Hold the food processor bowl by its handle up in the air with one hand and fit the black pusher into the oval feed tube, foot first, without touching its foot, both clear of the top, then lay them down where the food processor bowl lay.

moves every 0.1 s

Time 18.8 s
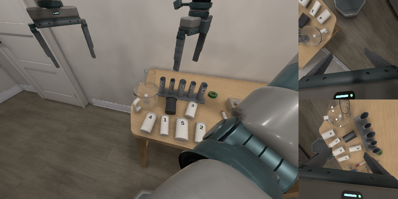C545 R543563364500600500577500564128e614497317 L426557359500600500423500436128e416505275

R500499498500500500497 L500499498500500500494
R500501499501501500500 L501500498500499500500
R499504500501502500494 L504503497500497499487
R499509501503504501500 L508507497500493498500
R498515503505507501495 L512511496501488496481
R497522504507510502500 L517515496501483494500
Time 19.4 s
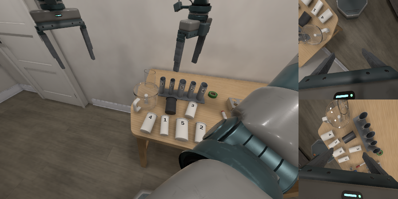C545 R543566364499600502579499561119e615497317 L428559358502600500427501431109e415505275

R497527506509513502497 L521519495501480493494
R497531507509514503500 L524522495501478492500
R497533508510515503497 L525524495500476492493
R497533508510515503500 L526524495500476491500
R497533508510515502497 L526524496501475491494
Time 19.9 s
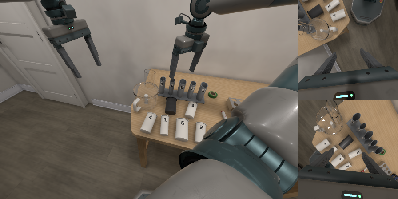C545 R542578368498599515590495544113e616499317 L438568357511599503452508413096e410506272

R497533508510515502500 L526523496501476491500e490500494
R496533508511515503496 L525523496501476491494e492498494
R497533508511515503500 L525523496501476491500e493498495
R497533507511515503497 L526523496501476491493
R497532507510515503500 L525523496501475491500
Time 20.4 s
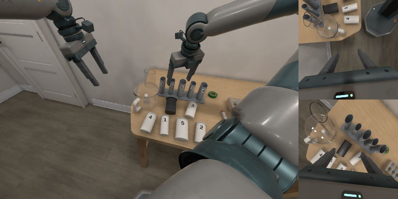C545 R541592372500596529597493523103e614498320 L448578356521597509484512402077e406504270

R497532507510515503500 L524522496501475491494
R498533508510515503500 L524523496500475491500
R498533507510515503500 L525523497500476492494
R498534507510515503500 L525523497500476492500
R498536507510515503497 L525523497501476492493
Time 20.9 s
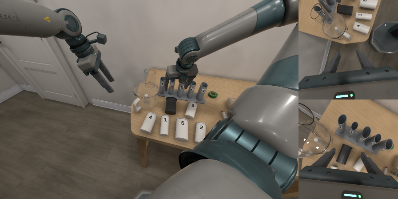C545 R540606375504591541600494502103e609502330 L458587356527595518520513403065e405503268

R498539506510514503500 L525523496501476491500
R498541506510513503500 L524523496501476491500e514490501
R499538505508511503500 L523523497501476491500e519489502
R499533504507509502500 L523524497501475492500e524488504
R500524502505507502500 L522527497501475492500e527490506
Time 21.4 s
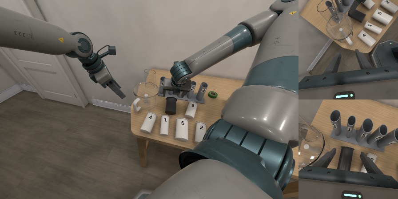C545 R539621378509586550599499484100e603516344 L467597355530591528552509415058e411498268

R500515500 L521529497501476492497e532492509
L519533497501477492500
L517535498501477492500
L514534498501480493500
L511529498501483494500
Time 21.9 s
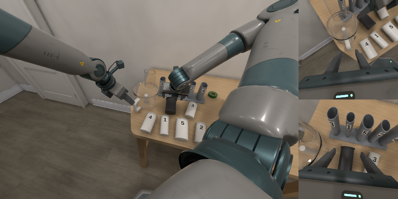C545 R539626379510585552598500480100e602520347 L475610355529588538577503436055e425495271

L508520498501488496500
L504512498
L502505498500497499500
hold
hold
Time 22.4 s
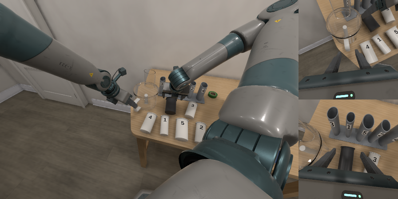C545 R539626379510585552598500480100e602520347 L477616354528586542583500445055e431496273

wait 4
L500498498
hold
hold
L500498498e496503501
Le492505502
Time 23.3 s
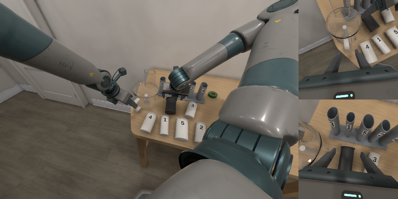C545 R539626379510585552598500480100e602520347 L477616354528587542583500445055e431496273

L500499498e488507502
L500499498e486508502
Le483510502
Le481512503
Le477514503
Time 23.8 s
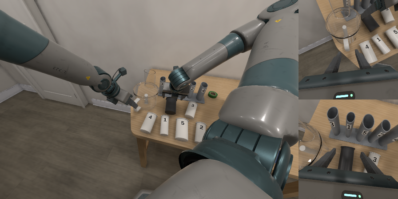C545 R539625379510585552598500480100e602520347 L477616354528587541583500445055e426498274

Le474517503
Le470520503
Le467525504
Le463530504
Le461535504
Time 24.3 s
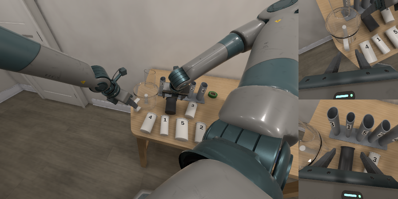C545 R539626379510585552598500480100e602520347 L477616354528587541583500444055e415505274

Le460540504
Le461545504
R500502501500500500497 L501504502500499500497e468549507
R501508504500500500497 L504514506e482547512
R502517510 L509528514
